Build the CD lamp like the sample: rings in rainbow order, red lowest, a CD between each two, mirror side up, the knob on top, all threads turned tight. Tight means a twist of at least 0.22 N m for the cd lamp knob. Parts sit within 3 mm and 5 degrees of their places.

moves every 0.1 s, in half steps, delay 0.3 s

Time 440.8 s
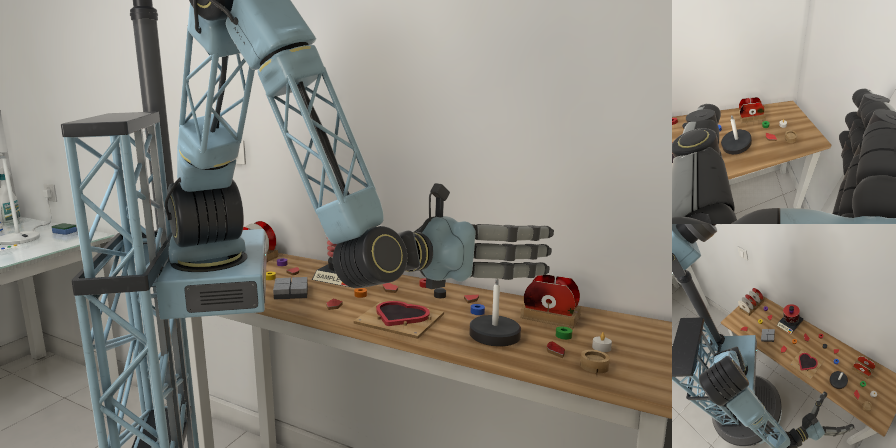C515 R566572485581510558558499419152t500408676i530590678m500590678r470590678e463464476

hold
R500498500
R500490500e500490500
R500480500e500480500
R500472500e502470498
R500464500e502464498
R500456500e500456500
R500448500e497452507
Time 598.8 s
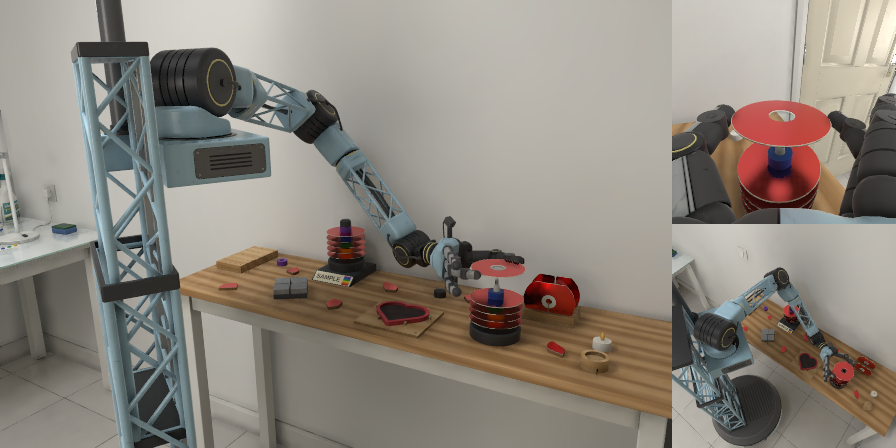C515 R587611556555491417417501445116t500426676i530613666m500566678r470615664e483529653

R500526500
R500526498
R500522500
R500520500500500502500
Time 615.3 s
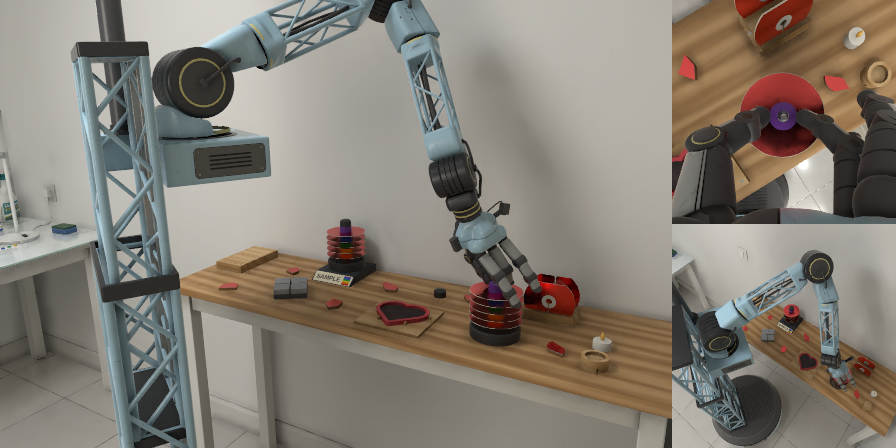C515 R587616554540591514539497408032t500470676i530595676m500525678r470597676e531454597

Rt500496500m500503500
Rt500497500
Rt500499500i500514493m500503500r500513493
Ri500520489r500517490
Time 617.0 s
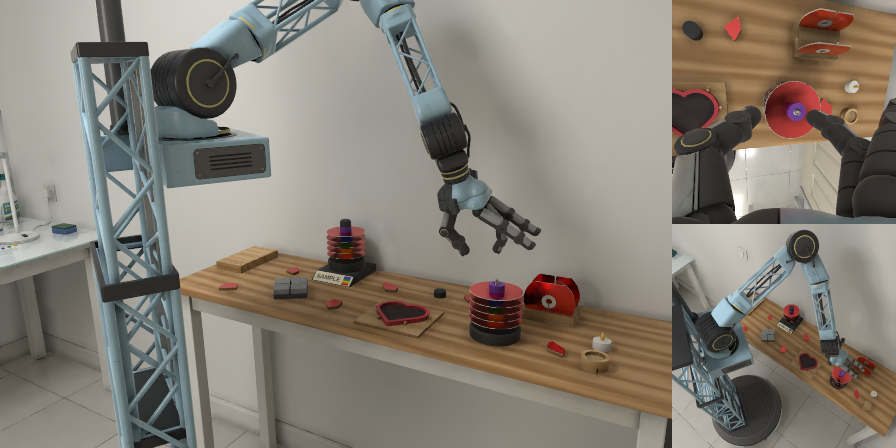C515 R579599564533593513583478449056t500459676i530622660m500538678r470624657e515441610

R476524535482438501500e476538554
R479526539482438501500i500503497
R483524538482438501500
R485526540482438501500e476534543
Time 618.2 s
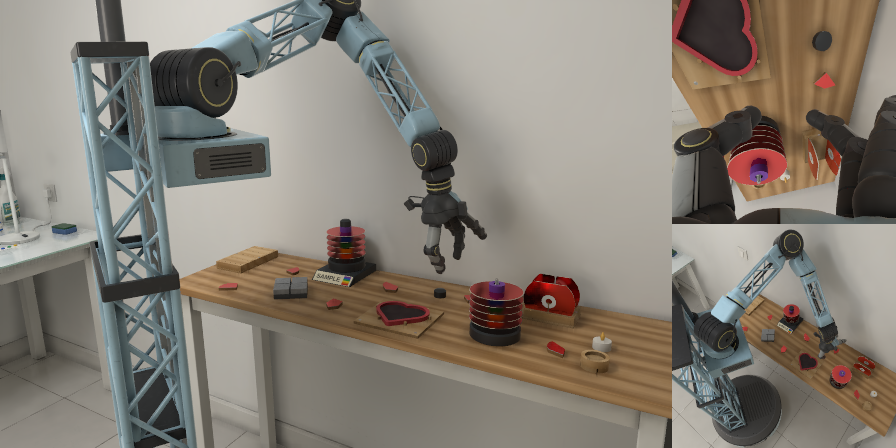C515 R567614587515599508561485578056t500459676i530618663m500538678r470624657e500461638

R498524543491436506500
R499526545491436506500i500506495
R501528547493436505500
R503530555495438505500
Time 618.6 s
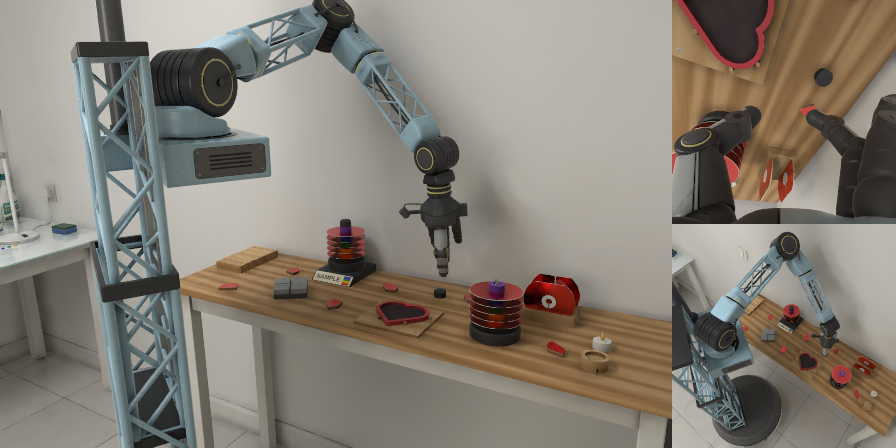C515 R566618595509599505525493597056t500459676i530616665m500538678r470624657e496468644

R504536564495444505500i500505496
R504534564496458503500i500505496
R504528550498476502500i500505496
R502516530500490500500i500504496
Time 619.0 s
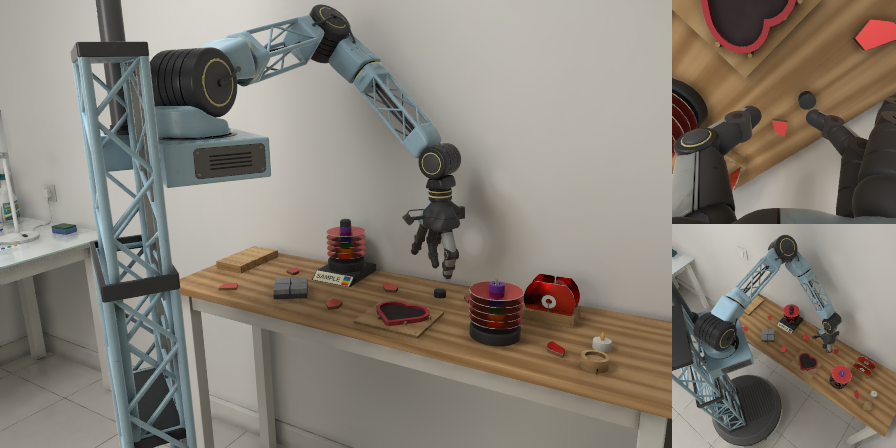C515 R566625606502600502473499596056t500459676i530618663m500538678r470624657e493475648

R500506512
Ri500503497
hold
Ri500505496
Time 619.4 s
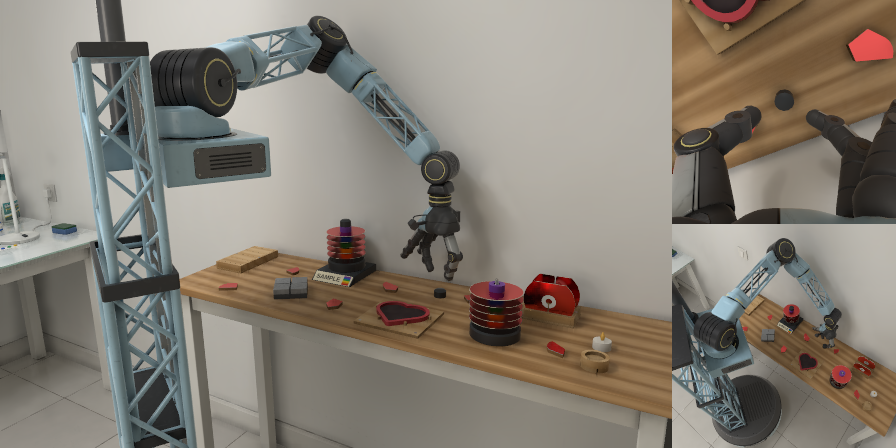C515 R567630617500600500453500588056t500459676i530623659m500538678r470624657e490481650

R502512500t500504500i500503497m500496500
R504530499t500505500m500494500
R506546499t500505500e514544499
R504552499t500502499m500497499
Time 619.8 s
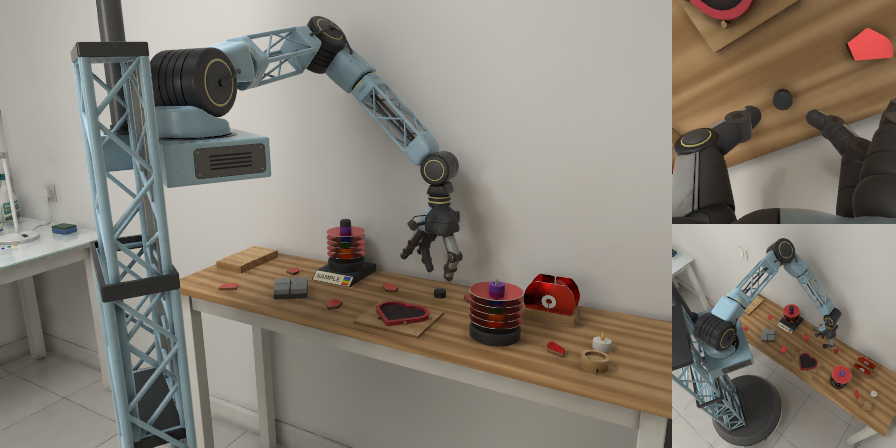C515 R567631617500600500453500588056t500459676i530623659m500538678r470624657e490481651

R502550498t500505499i500497503m500493498r500497503
R500538498t500501500i500501500m500499500r500501500
R500524498t500503500i500499501m500496500r500499501
R500510502t500500501i500501499m500502501r500501499
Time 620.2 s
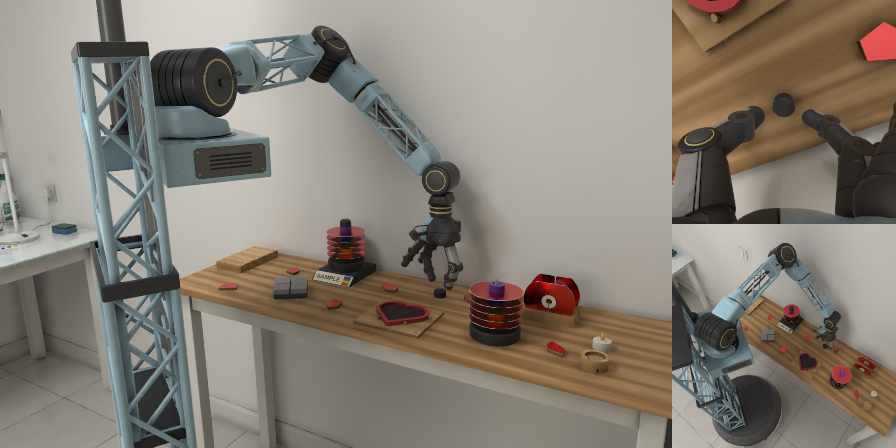C515 R568639617500600500453500588046t500464676i530625657m500533678r470624657e492488651

hold
Ri500503497
hold
Rt500504500i500502498m500496500
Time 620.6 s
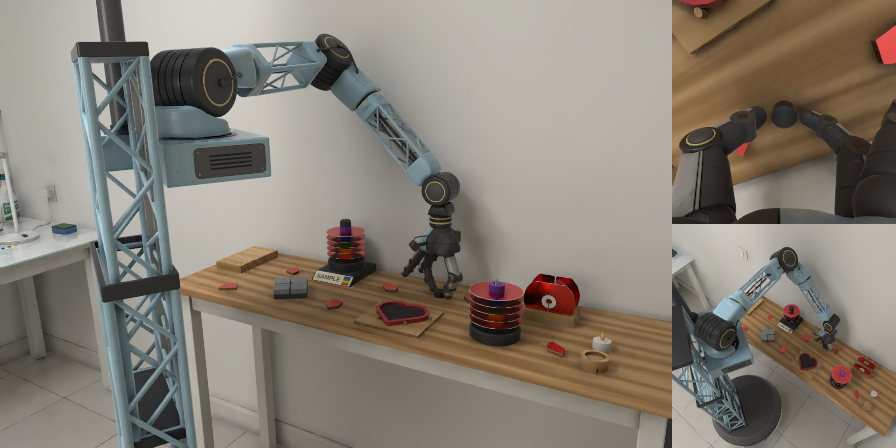C515 R568645617500600500453500588040t500466676i530623659m500530678r470623659e494492650

Rt500506500m500495500
Rt500506500m500495500
Rt500506500m500495500
Rt500502499m500497499
Rt500505499i500501499m500493498r500499500
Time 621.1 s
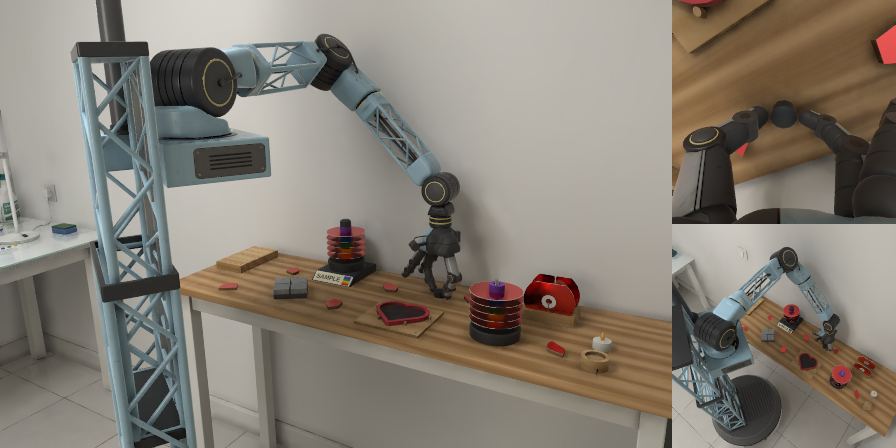C515 R568645617500600500453500588035t500469676i530622659m500528678r470623659e494492650

Rt500507497i500496503m500488496r500495504
Rt500508497i500493506r500492506
R500490498i500492506m500488497r500493505
R500472498i500494504r500496503
R504454489500492500500t500507498i500495503r500499501
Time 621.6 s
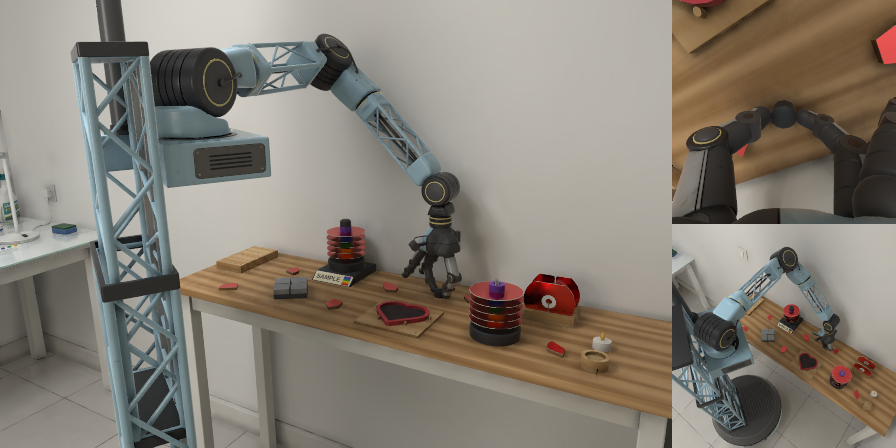C515 R568645617500600500453500588029t500472676i530619662m500525678r470618663e494492650

R509444474500480500500i500494504m500488496
R514444457500464502500i500493504
R517450452500448502500
R515460452500440500500
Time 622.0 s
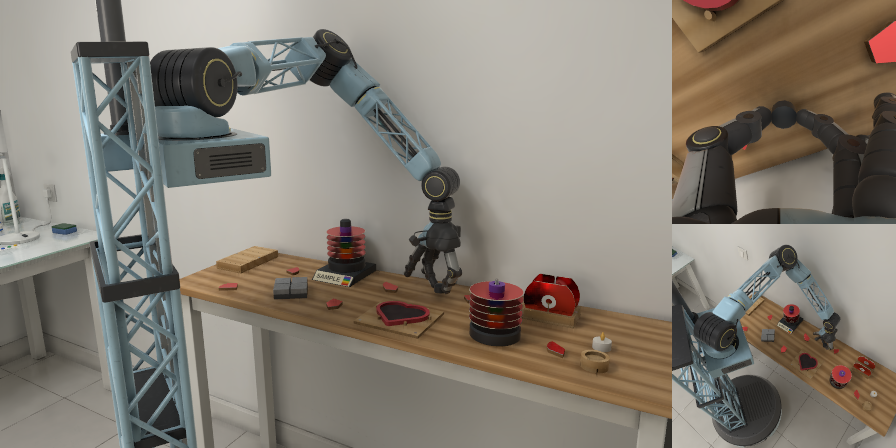C515 R568640616501600500451500587029t500473675i530610669m500525678r470608670e493488650

R514466457500438500500i500496502r500499500
R512470459498436500500i500495502
R514470458498436500500e517478482
R514472457500436500500i500496502r500495503e519478480
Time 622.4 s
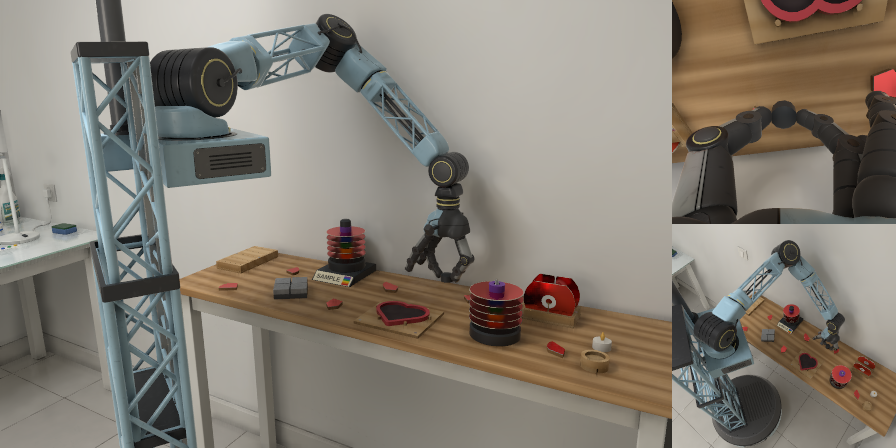C515 R571629607500600501425500566028t500473675i530603673m500525678r470609670e497479646

R514472457500438500500i500496502r500493504
R515472454500438498500
R514474457500438498500
R514474457498438500500i500499500r500497501
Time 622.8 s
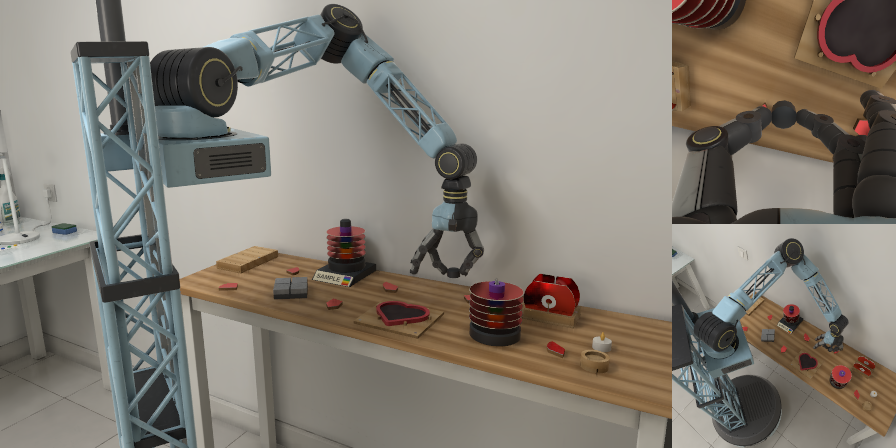C515 R574623599500600500403500525028t500473675i530598675m500525678r470607671e502474641

R514474457498436500500
R515474454500436500500r500497501
R514474455500438500500r500496502
R514476455500438500500
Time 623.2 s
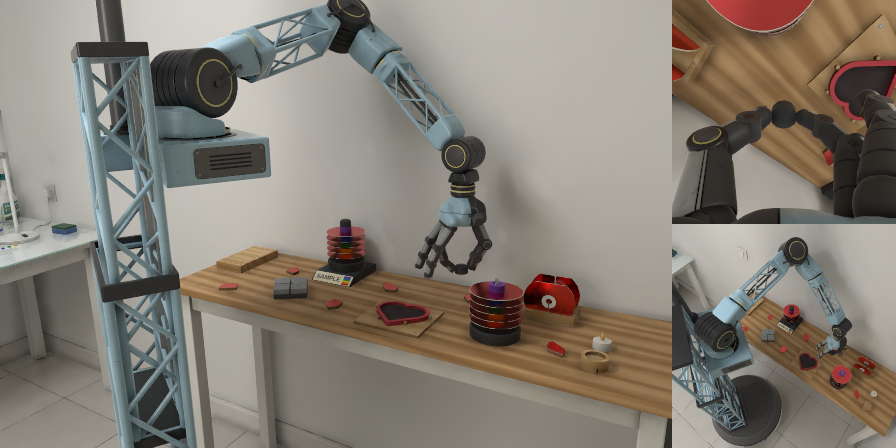C515 R576618589500600500402500481028t500473675i530594677m500525678r470600674e506468635

R514476457500436500500
R515476454500436500500
R515476452498438500500e522478465
R515474454500438500500e520478466
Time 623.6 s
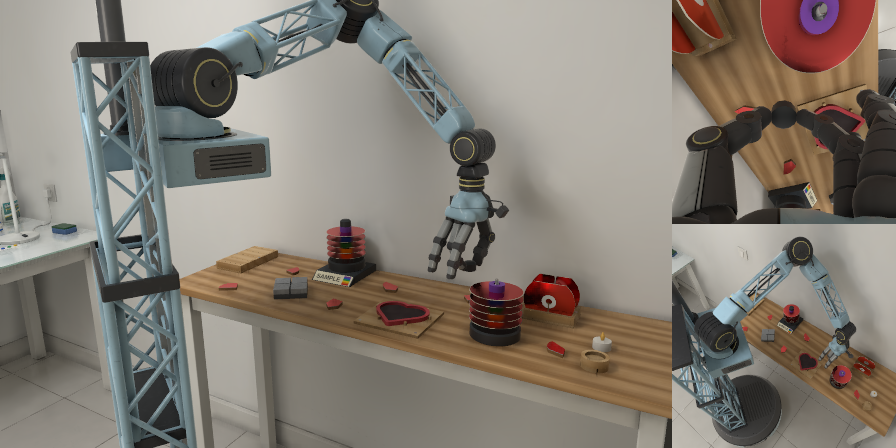C515 R579612580500600500421500439028t500473675i530594676m500525678r470596676e512462628

R514476455500438500500e521474459
R516474448500440500500e523470453
R520468437500444500500e525470448
R519470439500458500500
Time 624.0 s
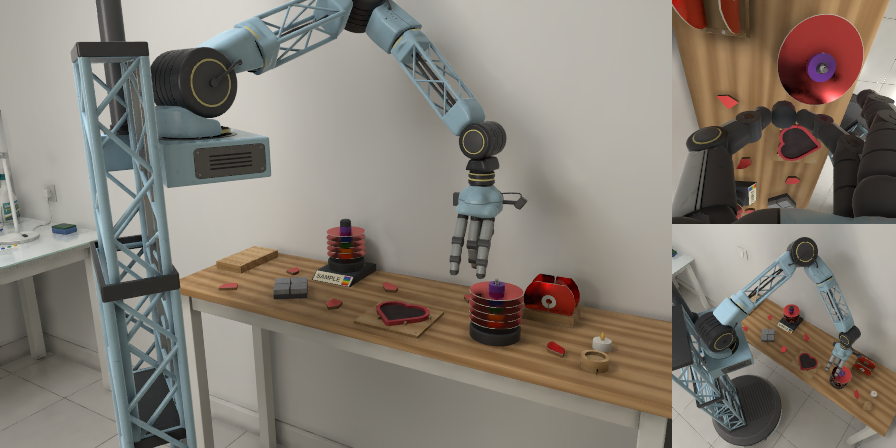C515 R583607571500600500456500410028t500473675i530594676m500525678r470595677e517456620

R515476452500478500500
R509486472500492500500
R504492487
hold
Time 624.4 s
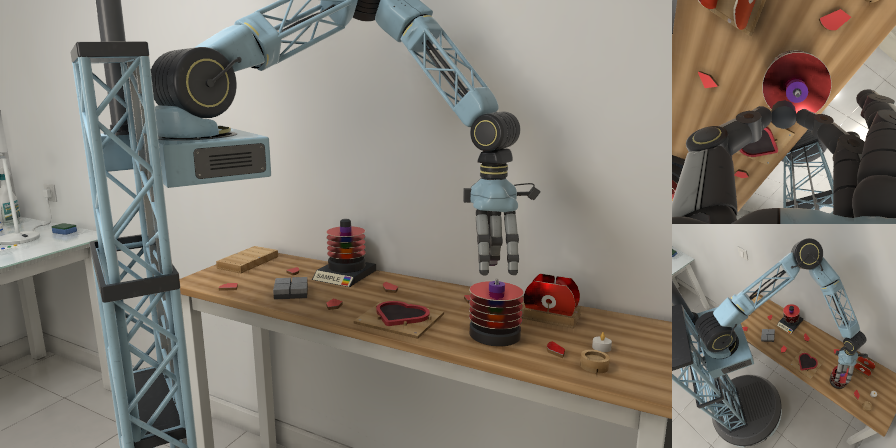C515 R586601559500600500494500400028t500473675i530594676m500525678r470595677e521451610

R500500500498500500500
hold
hold
R500502500
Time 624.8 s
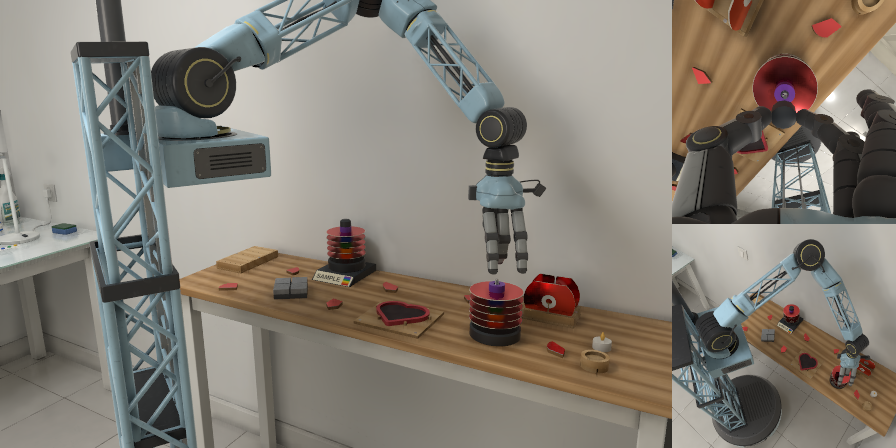C515 R587599555500600500498500400028t500473675i530594676m500525678r470595677e523449607

R502506498
R502510498
R502510500
R500510500
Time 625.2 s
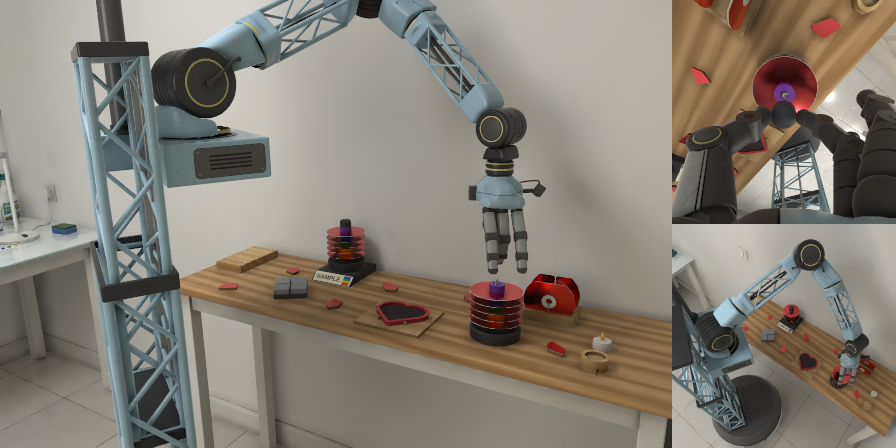C515 R587600555500600500498500400028t500473675i530594676m500525678r470595677e523450608

R500510500
R502512500
R502512500
R502510500
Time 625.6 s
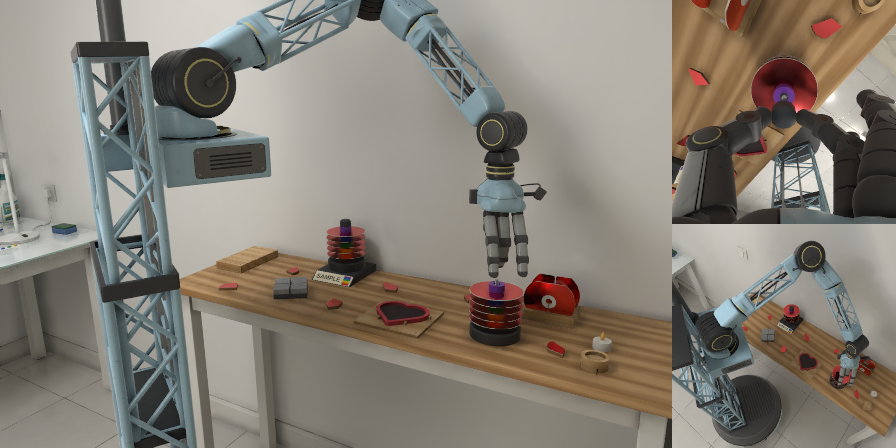C515 R588602555500600500498500400028t500473675i530594676m500525678r470595677e524451607

R500510498
R500510498
R500512500
R502510500
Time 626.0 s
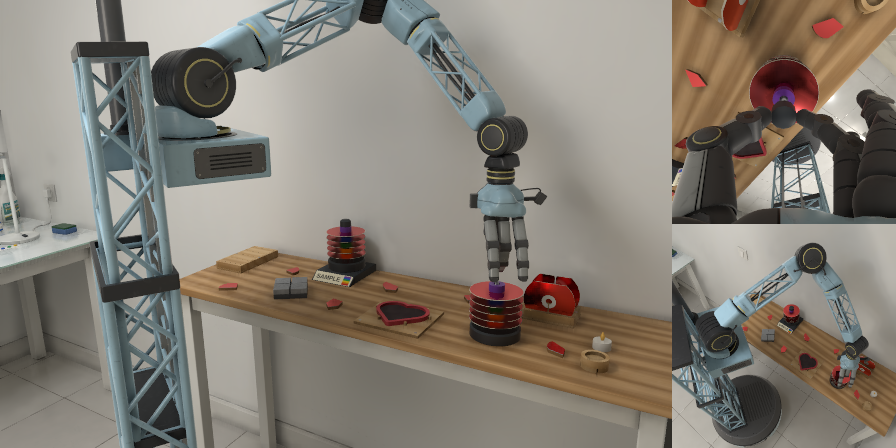C515 R588604555500600500498500400028t500473675i530594676m500525678r470595677e525453607

R502510500
R502510500
R500512500
R500512500
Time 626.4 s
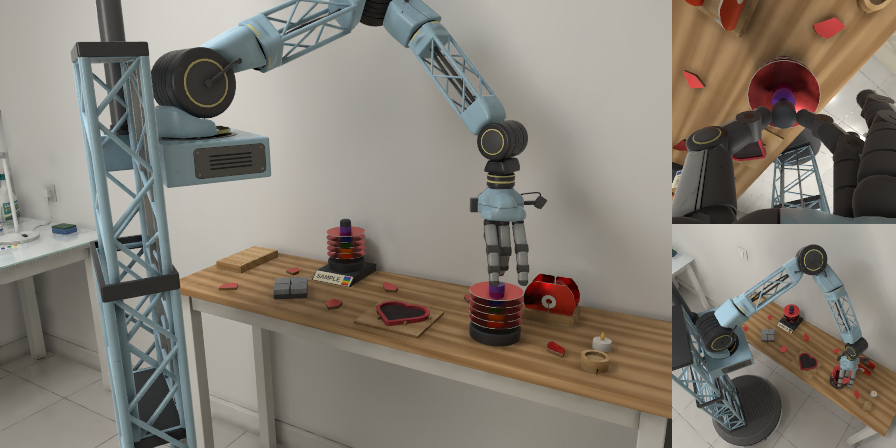C515 R588607555500600500498500400028t500473675i530594676m500525678r470595677e526455607

R500510500
R500510500
R500510500
R500512500
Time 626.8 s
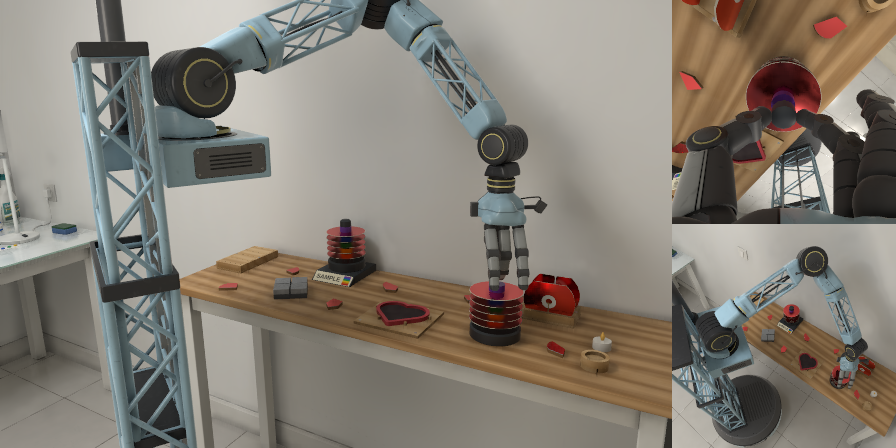C515 R588609554500600500498500400028t500473675i530594676m500525678r470595677e527456606

R500512500
hold
R500498500
hold
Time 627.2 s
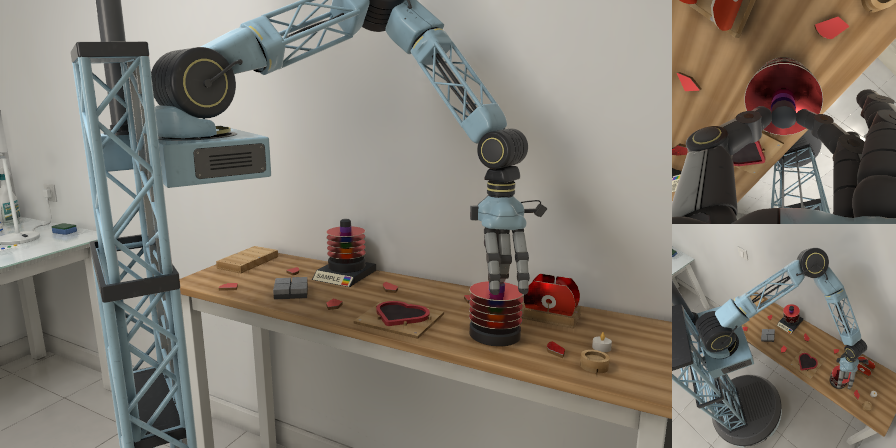C515 R588611555500600500498500400029t500473675i530594676m500524678r470595677e528458606

hold
hold
hold
hold
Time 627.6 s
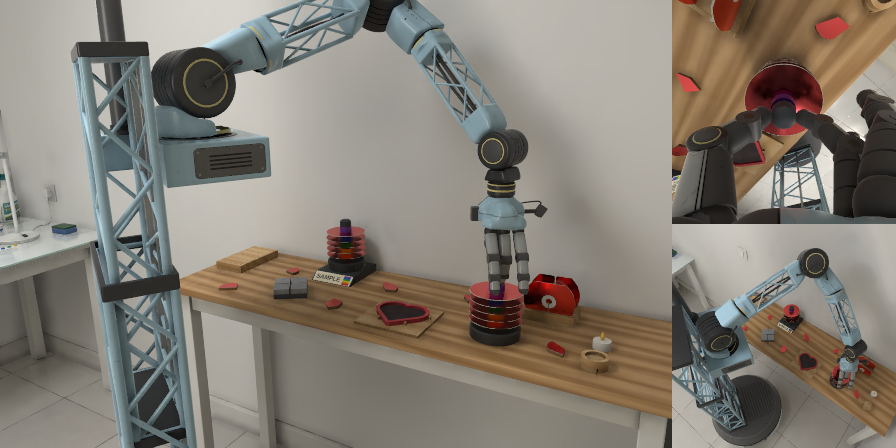C515 R589611555500600500498500400028t500473675i530594676m500524678r470595677e528458606

R498500498502534500500m500487496e494518522
R498500498502570500500t500508498
R498502500500586500500
R498502500500588500500
R498500500500588500500
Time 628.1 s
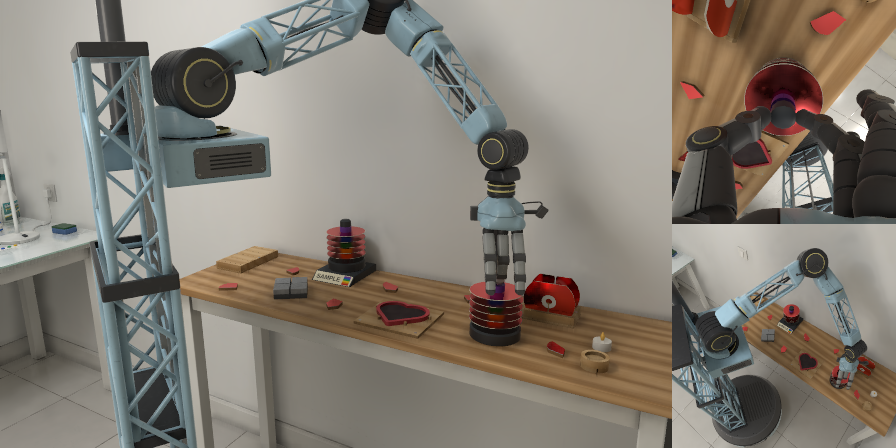C515 R588611554500600500482500402028t500472676i530594676m500524677r470595677e527459608

R498500500500588500500
R498502502500588500500
R498502502500588500500
R498502502500588500500
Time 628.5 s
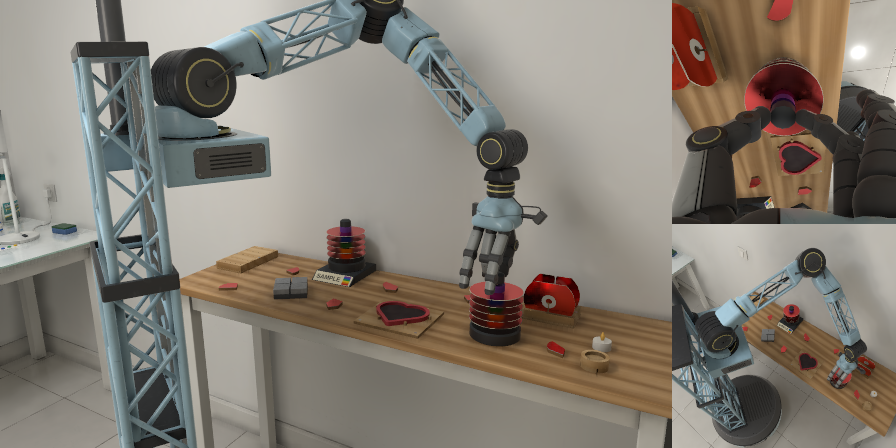C515 R588611554500600500427500432029t500472676i530594676m500524678r470595677e525464613

R498502502500588500500
R500502502502586500500e495526517
R500502502502586500500
R500502502500586500500
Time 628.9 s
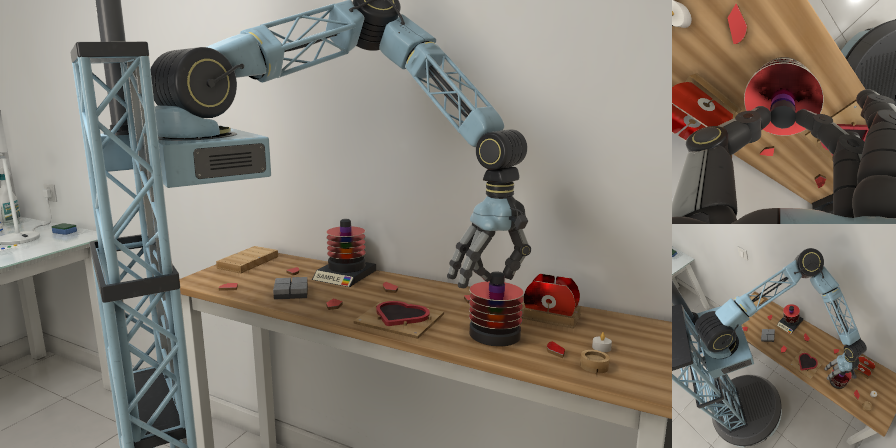C515 R588611554500600500401500489028t500472676i530594676m500524678r470595677e524468617

R500502502500584502500
R500502502500584502500
R500502502500584500500
R500500502500584500500
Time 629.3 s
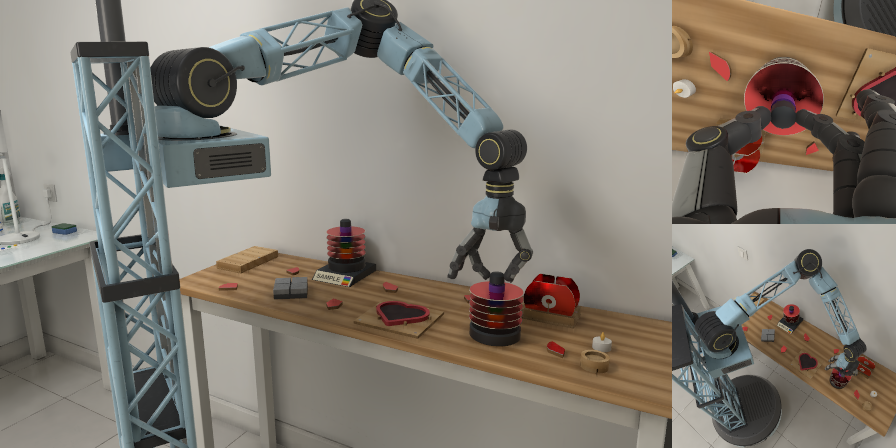C515 R588611555500600500413500549028t500472676i530594676m500524677r470595677e523472621

R500502502500584500500
R502502500502584500500
R500502500500584500500e496520511
R502502500500584500500
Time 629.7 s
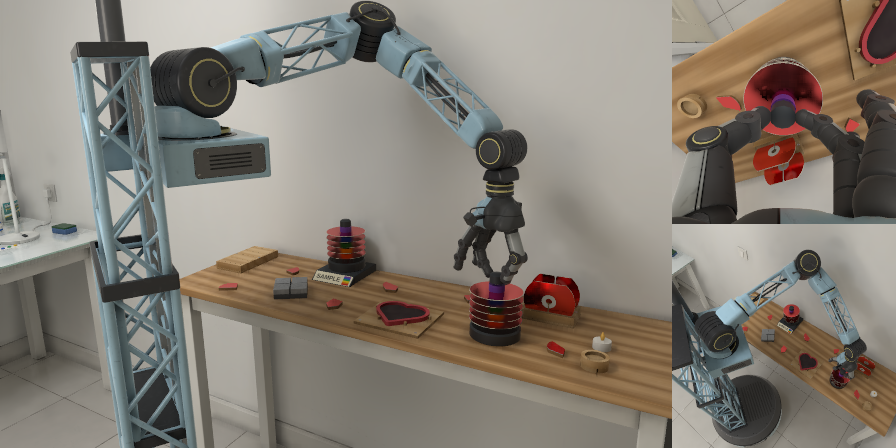C515 R588611555500600500457500590028t500472676i530594676m500524677r470595677e522475623

R502502502500584500500
R500502500502586500500
R502502500500586500500
R502502500500584500500
